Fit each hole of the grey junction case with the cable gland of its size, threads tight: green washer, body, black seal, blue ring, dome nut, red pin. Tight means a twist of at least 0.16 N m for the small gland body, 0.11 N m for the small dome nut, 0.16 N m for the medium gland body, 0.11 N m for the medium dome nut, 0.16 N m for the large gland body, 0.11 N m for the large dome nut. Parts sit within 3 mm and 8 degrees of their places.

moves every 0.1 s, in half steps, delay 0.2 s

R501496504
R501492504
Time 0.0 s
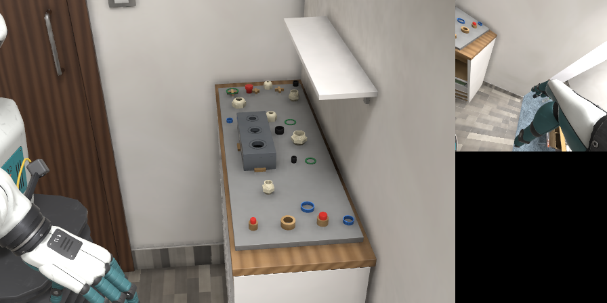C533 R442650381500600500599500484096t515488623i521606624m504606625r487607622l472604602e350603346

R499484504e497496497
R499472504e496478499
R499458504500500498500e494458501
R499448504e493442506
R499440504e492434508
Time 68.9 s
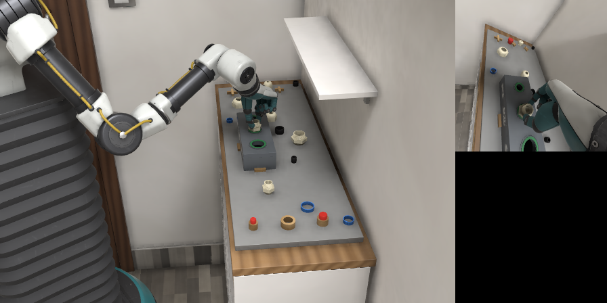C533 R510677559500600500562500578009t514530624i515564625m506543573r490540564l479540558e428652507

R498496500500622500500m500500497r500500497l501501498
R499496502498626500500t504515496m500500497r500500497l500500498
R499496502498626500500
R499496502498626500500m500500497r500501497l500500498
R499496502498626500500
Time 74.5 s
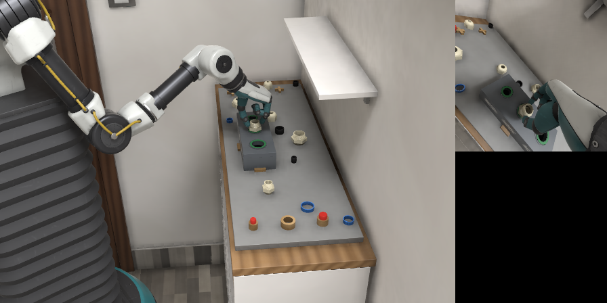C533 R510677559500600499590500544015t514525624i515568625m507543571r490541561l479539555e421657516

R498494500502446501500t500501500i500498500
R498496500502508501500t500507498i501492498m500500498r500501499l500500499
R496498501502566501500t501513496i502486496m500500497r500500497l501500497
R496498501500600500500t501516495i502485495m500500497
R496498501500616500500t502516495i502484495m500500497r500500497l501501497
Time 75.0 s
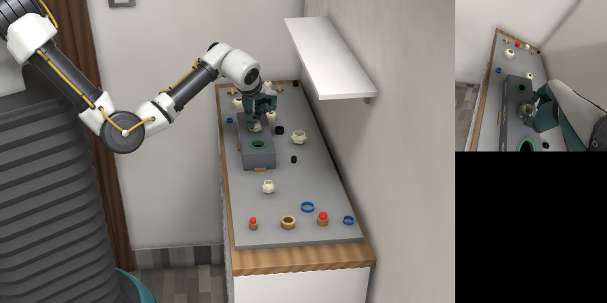C533 R510677559500600500549500587010t515529624i515565625m507543574r490540565l478539559e430650506

R498496500500620500500m500500497r500500497l501501497
R498496500500624500500m500500497r500500497
R498496500498626500500m500500497r500500497l500500498
R498496500498626500500
R498496500498626500500m500500497r500501498l500500498
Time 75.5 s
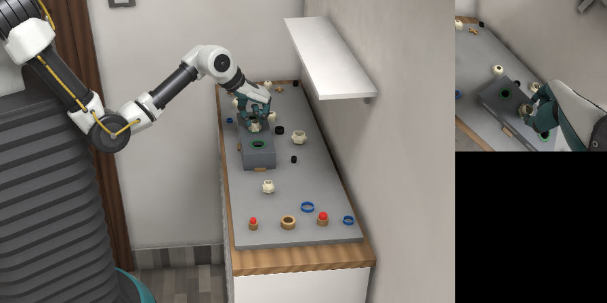C533 R510677559500600501599500515008t514530624i515564625m507543569r490540560l479540554e418658523

R498496500498628500500
R498496500498616500500t503512497i502488497
R496496501496566501500t501504499i501496499m500500501l500500501
R496496501498504500500t500499500i500501500m500500502r500499501
R496496499498442500500t501497500i500503500
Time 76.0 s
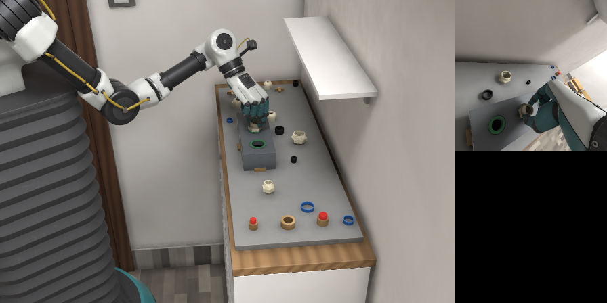C533 R510677559500600501564501423008t514530624i515564625m507543565r491541558l479540552e423650545

R498496499500402500500t501497500i500503500
R496496499500380500500t500498500
R498496500500374498500t500498500m500500502r500500502l500500502
R498496500500372498500i499501500m500500504r500500503l501499502
R498496500500372498500t501500500i499500500m499500505r500500503l501498503
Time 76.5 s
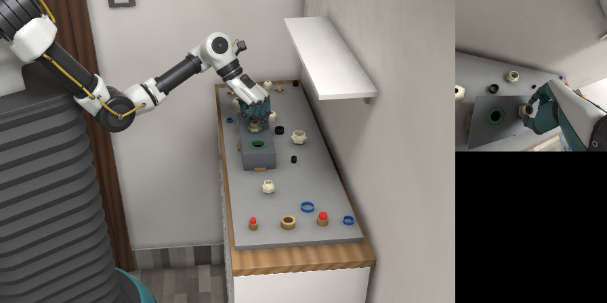C533 R510677559499600500590501457014t514527624i515568625m507543567r491540559l479540553e419655538

R499496502502376500500m499500504l501499503
R497496503502378500500t500504501i500495500m499500503r499501505l500500504
R496496501502378501500
R496494501502382501500t500504500i500495500
R498494500t501503499i501495499
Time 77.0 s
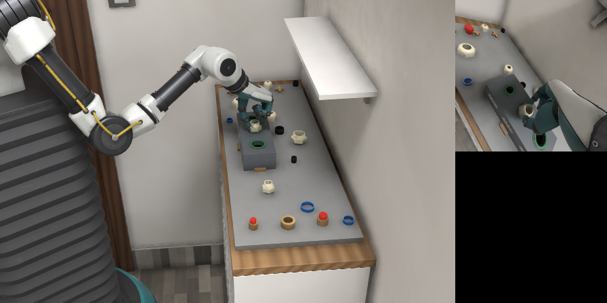C533 R510678559500600499583500556014t515527624i515568625m506543573r490540563l479538558e423656513

R499496502502488500500t501509497i502489497m500501498r500500498l500501498
R496498501502552500500t501515495i503484494m500500497r500500497l501500497
R496496501500592500500t500516495i502484495m500500497r500500497l501500497
R496496501500612500500t501516495i502484495m500500497r500500497l501500497
R498496500500620500500t503516495m500500497r500500497
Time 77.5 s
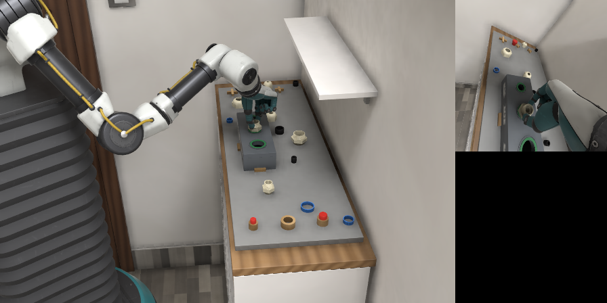C533 R510678559501600500556500583009t515530624i516564625m506544572r490541564l479539558e429652506

R498496500500622500500m500500497r500500497l500500498
R498496500500626500500t504515496m500500497r500500497l500500498
R498496500498626500500
R498496500498626500500m500500497r500501497l500501498
R498496500498626500500
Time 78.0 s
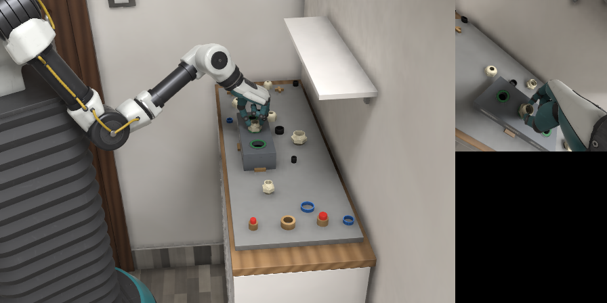C533 R510678559500600501600500500008t514530624i515564625m506543567r490540560l479539554e418658527

R496494501498624500500t503515496i502486496
R496494501498584500500t501507498i501494498r500500501
R496494501498526499500t500499500i500501500m500500501r500499501l500499501
R498496499498458500500t500497500i500502500
R496496499500410500500t501496500i500504500
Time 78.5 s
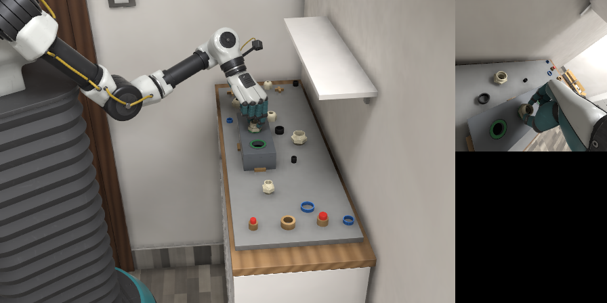C533 R510678559500600501557501418009t514530624i516564625m506543564r490541557l479540552e424648546

R496496499500382500500m500500501
R496496501500374498500t500498500m500500502r500500501l501500501
R500496500500376498500m500500505r500500502l501500502
R500496502500376498500i499499500m500500508r500500506l501500505
R499496502500374500500t501504500i500497500r500500506l500500505
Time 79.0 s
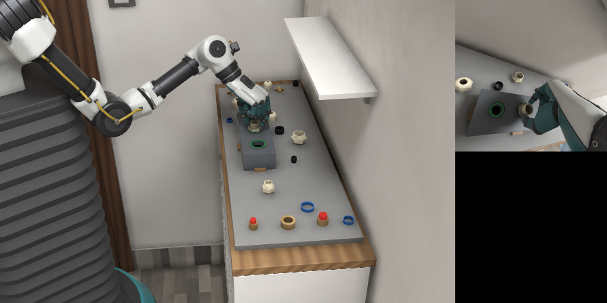C533 R510678559500600500596500472015t515525624i516569625m506543566r490540559l478539553e418656534

R497496503500376500500t501501500i499500500r500500505l500500504
R496496501502378500500t500504500i500495500
R496496501502376501500t500504500
R498494500502402501500t500501500i500497500
R498492500504446501500t501504499i501495498r500500499
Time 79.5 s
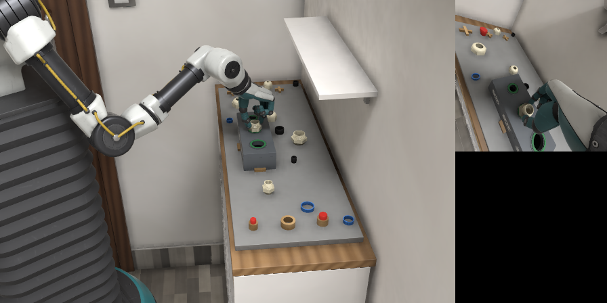C533 R510678559500600499574500567013t515527624i515567625m506543574r490540566l479539559e425655510

Rt501510497i502488496m500500497r500500497l500500498
Rt501516495i503484495l501500497
R496496501500500500500m500500497r500500497
Rt500515495m500500497r500500497l501501497
Rt500512496i501487496m500500497r500500497
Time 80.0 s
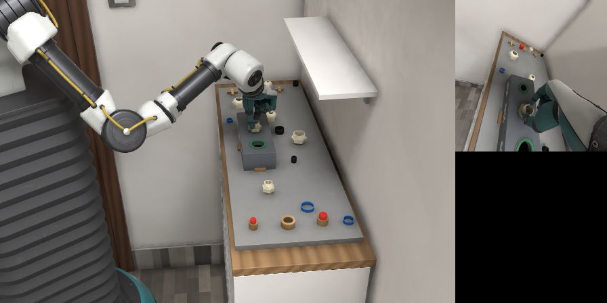C533 R510678559500600501539499592009t516530624i516564625m506543571r490540564l479539558e432649505

R498494500500504500500t500505499i500494499m500500497r500500497l500500498
R498496500500514500500m500500497r500500497l500500498
R498496500500534500500m500500497l500500498
R496498501500568500500m500500497r500501498l500501498
R496496501500598500500t501508498i501492498m500501498
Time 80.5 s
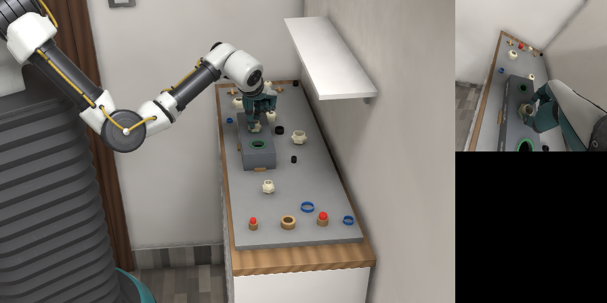C533 R510678559500600500542500591009t516529624i516565625m506544567r490540559l479540554e432649505

R496498501500616500500t501509498m500501498l500501499
R498496500498620500500t502511497i501489497m500501499r499501499l500501499
R498496500498622500500t503513497i501487496
R498496500498624500500t503514496i501485495r499501499
R498498500498626499500t503516495i502484495r500502499
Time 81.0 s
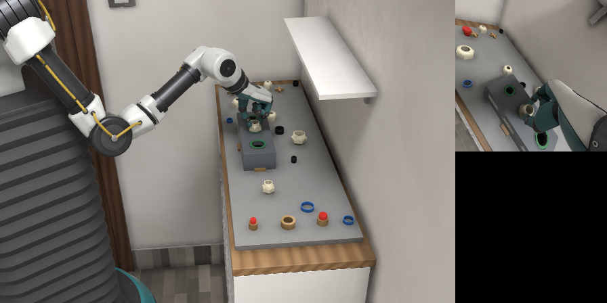C533 R510678559500600501593500536009t514530624i516565625m506545563r490541557l479541552e420657517

R498496500496626501500
R498496500496626501500t502517495
R498496500498620500500t502513496i502487496
Rt501505499i501495499
R496496499498510500500t500499500i500501500
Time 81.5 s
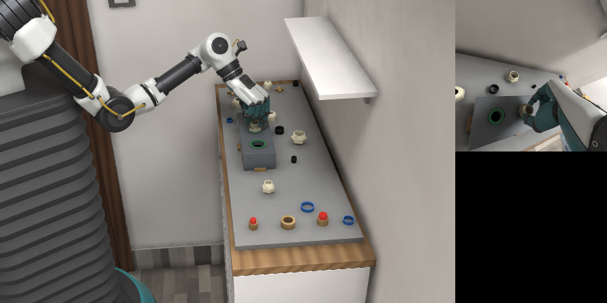C533 R510678559500600501579501438009t515530624i515564625m506545563r490543556l478541551e421652542

R496496499498446500500t501497500i500503500
R496496499500404500500t501496500i500504500
R498496499500382500500
R498496500500374498500m500499502r500499502l500499501
R498496500500374498500t500499500m500499506r500498503l500499503
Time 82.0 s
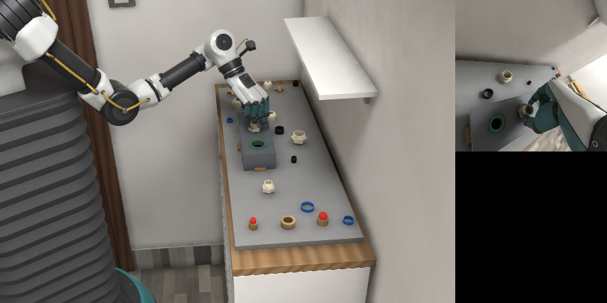C533 R510678559500600500579500438014t515527624i516567625m506545563r490543556l478541551e420653542

R499496502502374500500t500501500m500499511r500498510l501498508
R499494502502374500500t500501500i500499500
R497494503502376500500t500503500i500497500
R496496501502378500500t500504500i500495500
R496496501502380500500t500504500
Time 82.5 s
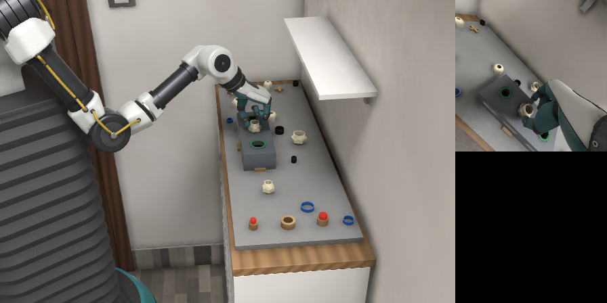C533 R510678559500600499593500536015t515526624i516569625m506543573r490540565l479539558e420657518

R498494500502422500500t500501500i500498499
R499494502502480501500t500505499i501493498m500500498r500500498l500500499
R497496503502546501500t501512497i502487496m500500497r500500497l500500497
R497496503502590500500t501515495i502484495m500500497r500500497
R494496501502612500500m500500497r500500497l501500497
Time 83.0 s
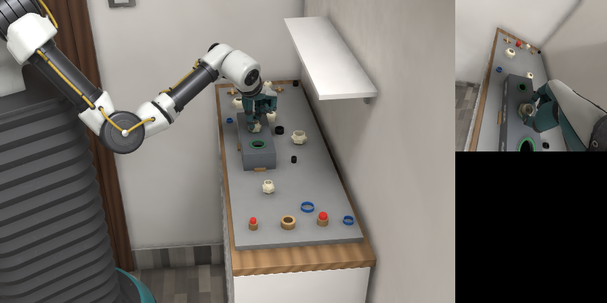C533 R510678559501600499546500589010t516529624i516566625m506543574r490541566l479539559e431650506

R496496501500620500500t503516495i502485495m500500497r500500497
R498496500500622500500m500500497r500500497l501501498
R499496502498626500500i502484495m500500497r500500497l500501498
R499496502498626500500
R499494502498626500500t504515495m500500497r500501497l500500498
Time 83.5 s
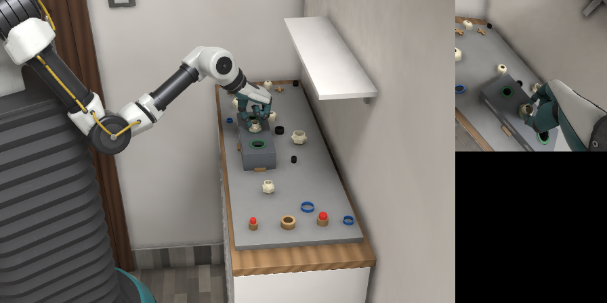C533 R510678559500600501597500523008t514531624i516564625m507544569r490540561l479539555e419658521

R498494500498626499500
R498494500498626499500t504515496i501486496m500500498
R498494500498588499500t501508498i500493498
R498494500498532500500t499500500i500501500m500500501r500499501l500500501
R498494500498466500500t500498500i501503500m500500502
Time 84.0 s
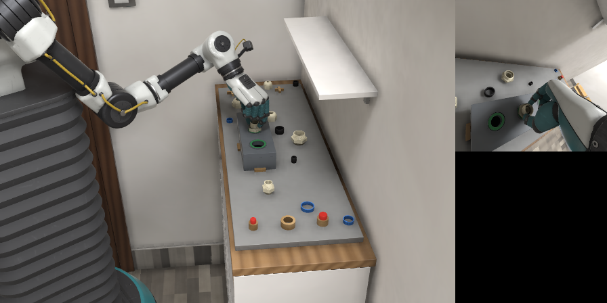C533 R510678559500600501569501428008t515530624i516564625m507544565r490541557l479540552e422651544

R498496500500416500500t501497500i501503500
R496496499500386500500
R496496499500376500500t500499500
R498496500500374498500t500498500m500500502r500500502l500500502
R499496502500374498500t501499500i499501500m500500507r500500506l500499506
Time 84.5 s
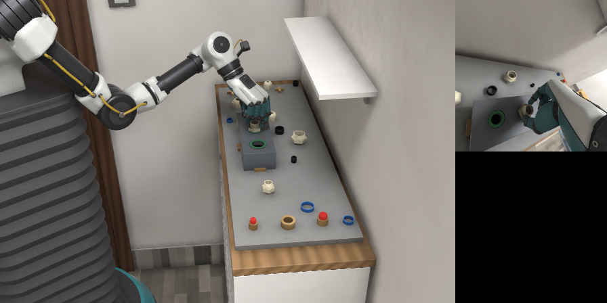C533 R510678559500600500586500450014t514527624i516567625m507544567r490540558l479540553e419654539

R499496502500374498500t501503500i499499500r500500507
R496496501502376500500t501509499i500494499m500500503r500500503l500500502
R496496501502378501500t500504500i499497500m499500502r500500502l500500502
R498496500502380501500t499498501i499500501
R499494502502406500500t500503499i501495499m500500501l501500500
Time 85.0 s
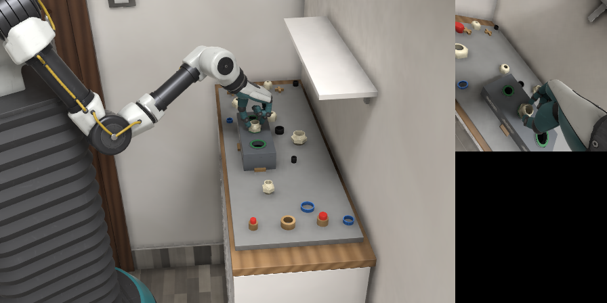C533 R510678559501600499587500549011t515529624i516566625m507543573r490540565l478539558e422657515

R499494502502460500500t501511497i502489497m500500497r500500497l501500497
R497496503502522501500t501516495i502485495
R496496501502576501500m500500497l501500497
R496496501502604500500t501516495i502486495m500500497r500500497l501500498
R496496501500618500500t503516496i502486496m500500497l500500498
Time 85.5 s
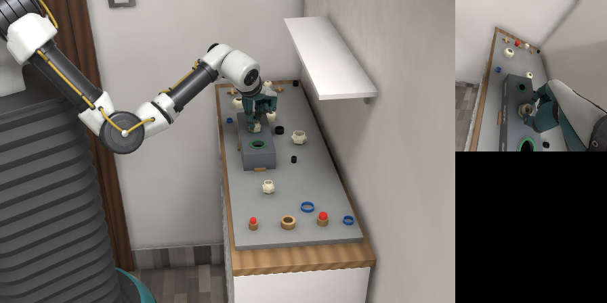C533 R510678559500600500550500586009t515530624i516564625m506543572r491540563l479539557e430651506

R498496500500622500500m500500497r499500497l500500498
R498496500498624500500m500500497r499500497l500500498
R499496502498626500500
R499496502498628500500t503515495i502485495m500500497r500501498l500501498
R498496500498628500500
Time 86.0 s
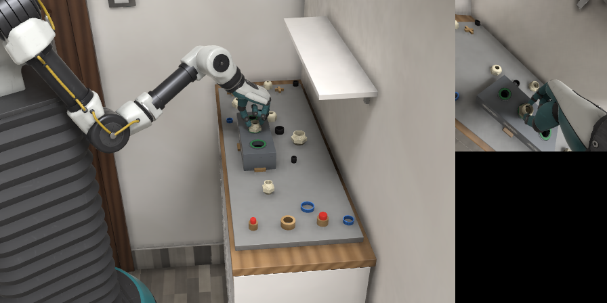C533 R510678559500600501599500512008t514531624i516565625m506543567r490540559l479539554e418658524

R498496500498626499500
R498496500498608499500t502510497i501490497m500501499
R498494500498556499500t500503500i500498500m500500501
R498494500498492500500t500499500i500502500l500500501
R498496499498432500500t501497500i500504500
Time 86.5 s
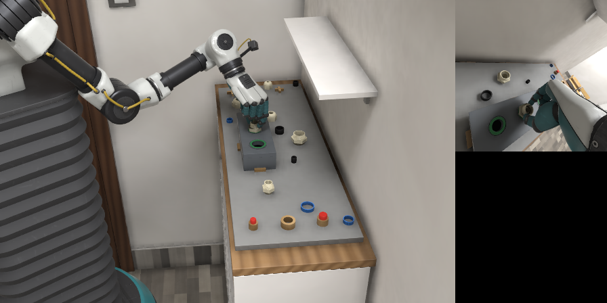C533 R510678559501600501562500422009t514530624i516564625m506544564r490541558l479540552e423649545

R496498499500396500500t501492500i500507500m500500501r500499501
R496496499500378500500t501490500i500508501m500500505r500500502l501499502
R498496500500374498500i500505500m500500506r500501505l501498503
R498496500500374498500t501497500m500500506r500500504l500499505
R499496502500376500500m500500504r500499503l500500504
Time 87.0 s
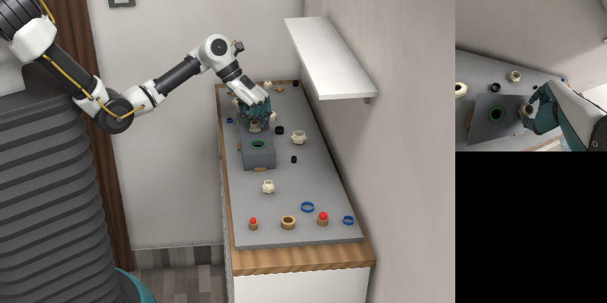C533 R510678559500600500592501461020t515522624i515572625m506543567r490540559l478540553e418655537

R499494502502378500500m500500503r500499503
R499496502502378500500l500500502
R496496501502378500500r500500502
R496496501502386500500
R498494500502424500500r500501501
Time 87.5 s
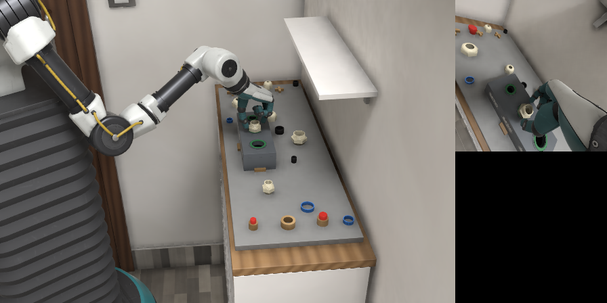C533 R510678559500600499581500559024t515519624i515574625m506543574r490539564l479539559e423656512

R499494502502466501500
R497494503502492501500
hold
hold
R498508499500508500500
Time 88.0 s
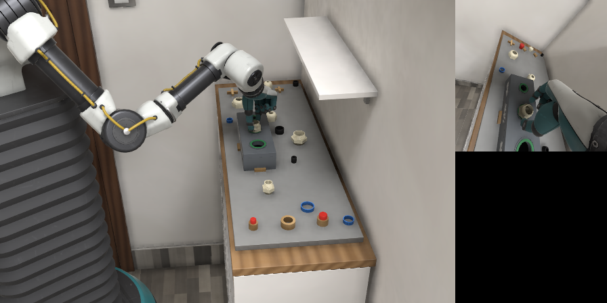C533 R510678559500600500539500592024t515519624i515574625m506543574r490540566l478539560e432649506

R498518500500516500500t500505500i500496500
R496518501500516500500
R498504500500510500500t500505500
R498498500500506500500t500504500i500497500
R498496500500504500500t499504500i499497500
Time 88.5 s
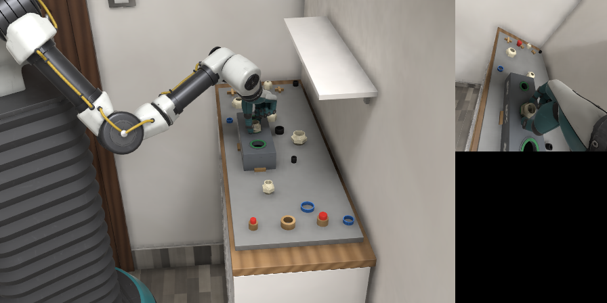C533 R510681559500600501545499589019t515523624i515571625m506543574r490540566l478539560e430651505

R496498501500504500500t499499500i499496500
R498496500500508500500t501507498i501494499m500500499r500500499
R498498500500518500500t501516495i502486496m500500497r500500497l501501498
R498496500500534500500t502523493i503479493m500500497l501501497
R497496503498566500500m500500497r500500497
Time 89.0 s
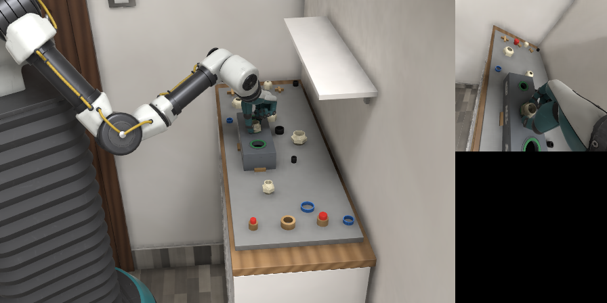C533 R510681559500600501550499587016t515525624i515569625m506543574r490540566l478539560e429651506

R499496502498596500500i503479494m500500497r500500497l501500498
R498496500500616498500m500500497r500500497l500500498
R498496500500620498500i503480494m500500497r500500497l500500498
R498496500498616499500
R498496500498610500500t503522493m500500497r500501497l500501498
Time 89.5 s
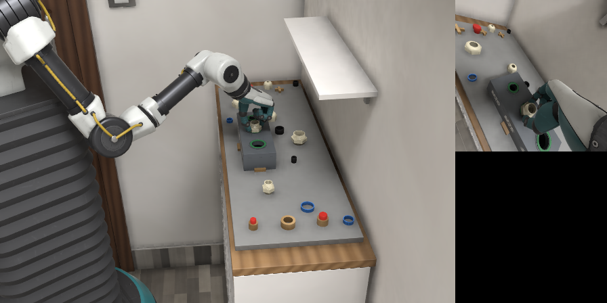C533 R510681559500600501590500544014t514527624i516568625m507543569r490540561l479540556e420657515

R498496500498588500500
R498496500498564500500
R498496499498548500500t507522493m500501498r499501498l500501498
R498496499498544500500
R496496499500542500500
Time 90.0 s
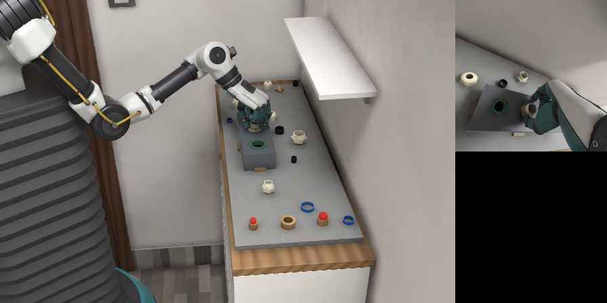C533 R510681560500600501594500466013t511527624i516568625m507543565r491541557l479541553e417656535

R496496499500542500500t510523493m500501499r500501499
R496496499500532500500
R496496499498522500500
R496496499498512500500t512523493
R496496499500508500500
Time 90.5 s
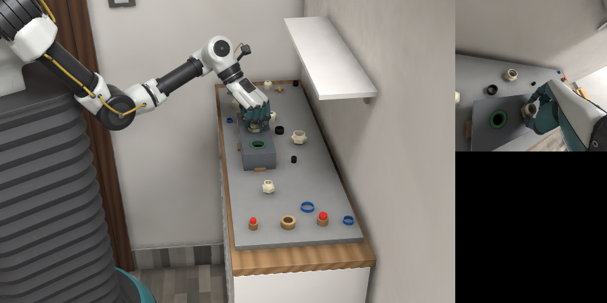C533 R510681559501600501578500438014t510527624i517567625m507545563r490542556l478541551e420653541

R496496499500508500500
R498496499500508500500t513523493
hold
hold
Rt512520495i500483495
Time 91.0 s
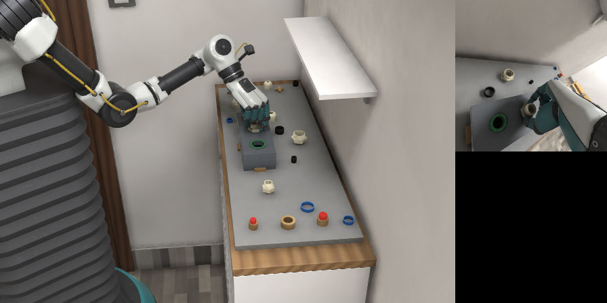C533 R510681559501600500573499432014t511527624i517567625m507545563r490543556l478541551e421652543

Rt505508498i499493498
Rt500499500i500501500
R496496501t500498500i501503500
Rt501498500i501503500
R497496503500502500500
Rt500499500
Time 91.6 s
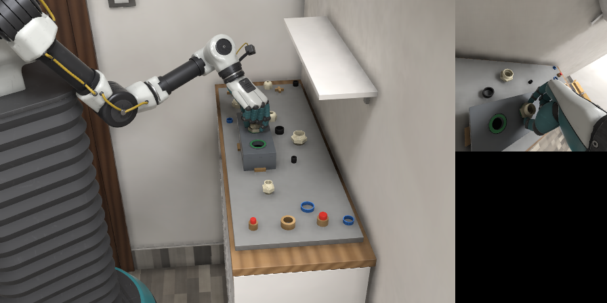C533 R510681559501600500573500431019t510524624i517570625m507545563r490543556l478541551e421652543

Rt501498500i499499500m500499503r500499502l500499501
R498494500t502498500i498500500m500499506r500498506l500499504
R498476499t503499500r500499505l500499503
R497452497500498500500t503503500i498499500m500499509r500499508l501498507
R500436471500490500500t503505500i500497500m500499506l501499505
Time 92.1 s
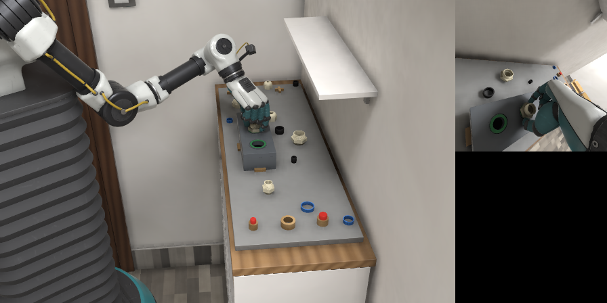C533 R510680559500600500572500431021t512521624i516571625m507544567r490541559l478540554e421652543

R504436439500478500500t502512498i501489498m500500501r500500501l501500502
R507462406500466500500t500501500i500498500m500501501r500500501l500500501
R507492390500460500500t500497501i500503501
R509514381500458500500i499505501
R510522383500458500500
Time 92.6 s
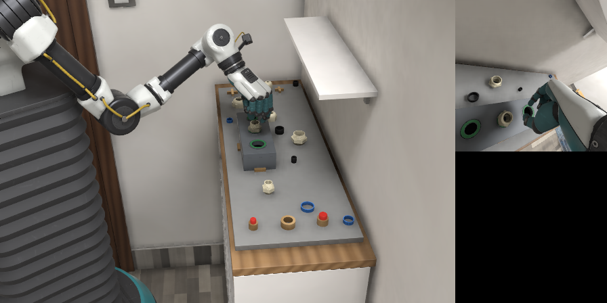C533 R512669547500600500582500443011t515528623i516565625m507544573r490540565l479539559e424653534

R510524383500456500500
R508526385500456500500
R506524394500460500500
R507526404500464500500
R505528433502476500500
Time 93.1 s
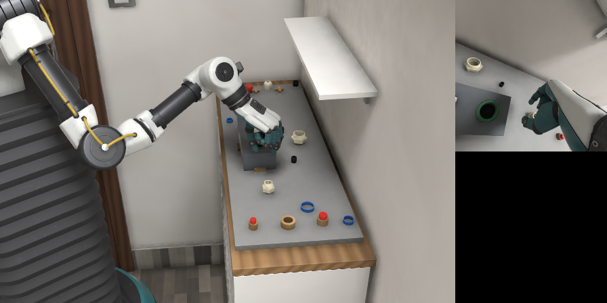C533 R514676518500600500597500476017t515524625i515569625m507544574r490540566l478539559e422652491

R502528463502486500500
R499520488
R499510496
hold
R500498500
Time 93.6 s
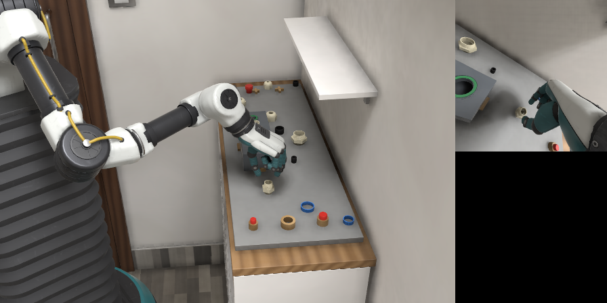C533 R515682506500600501600500491017t515524625i515569625m507544574r490540566l478539559e420639467

hold
hold
hold
R501498504
hold
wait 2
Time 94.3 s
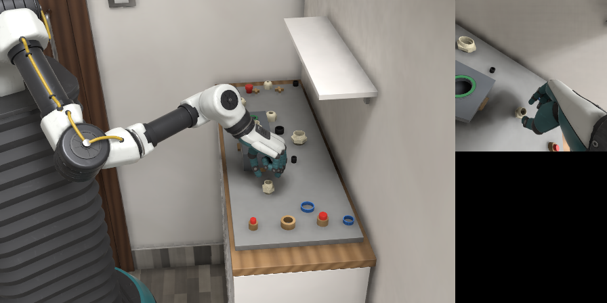C533 R515683506500600500600500491017t515524625i515569625m507544574r490540566l478539559e420639467

R499512502
R499528502
R499536502
R499528502
R499516502
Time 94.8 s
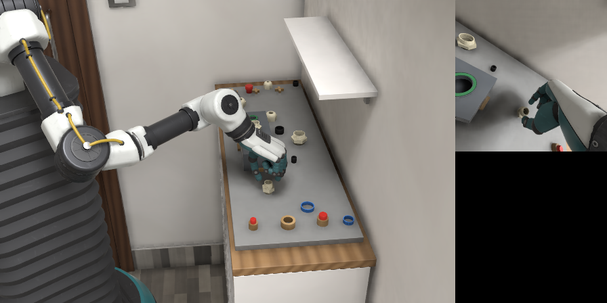C533 R516686506500600501600500491017t515524625i515569625m507544574r490540566l478539559e419641469

hold
hold
Rt500506500i500495500
hold
Rt500506500i500495500
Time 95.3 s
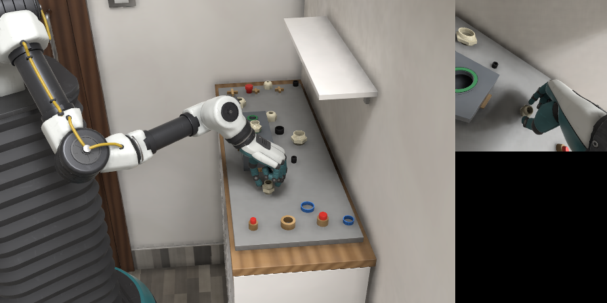C533 R516690506500600500600500491017t515524625i515569625m507544574r490540566l478539559e418644472

Rt500505500i501495500
Rt500505500i501495500
Rt500501499i500498499
Rt500505498i500495498m500500499r500500499
Rt501510497i501491497m500500497r500500497l501500497
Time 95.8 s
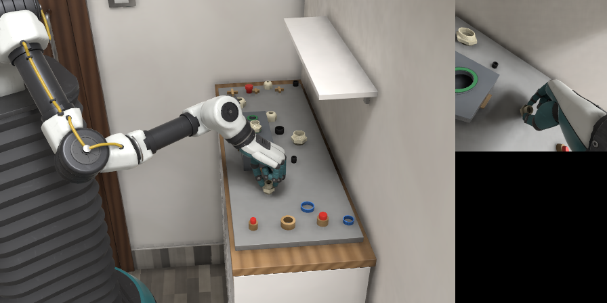C533 R516690506500600500600500491007t515531625i516563626m507544574r490540566l478539559e418644471

R498494500t501512497i502490497
R499472502500498500500m500500497r500500497
R496446509500494500500i502489497m500500497r500500497l501501497
R487420525500486498500m500500497
R475410545500476500500m500500497r500500497l500501498
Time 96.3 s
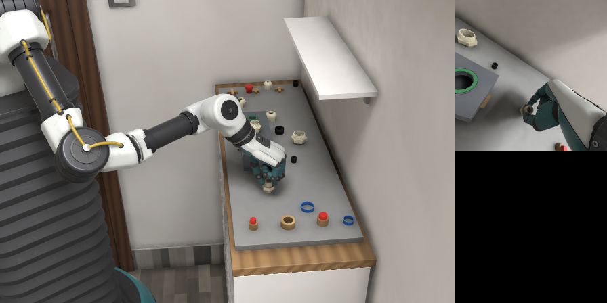C533 R516687506500600501600500492005t515532624i516562625m507544570r490540562l479539556e419643471

R465418561500466500500m500500497r500501497l500500498
R461430571500460500500
R460442575500456500500i501490497m500500497r500501498l500501498
R462446575500456500500
R462450575500456502500
